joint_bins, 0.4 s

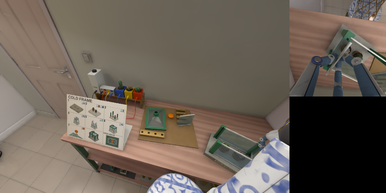R joints 37 25 -10 92 2 64 -116, 393 -343 175, -4 -2 -100, 37 93 -3, 0, tips 0 -8 146, 4 5 146, -6 5 145. Torso joints 508. Base. Camera 22 172 722, 74 19 -64, 25 -97 0

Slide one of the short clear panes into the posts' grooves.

129 135 129 136 129 112 127 62 128 128 128 128 128 128 128 128 128 128 128 128 128
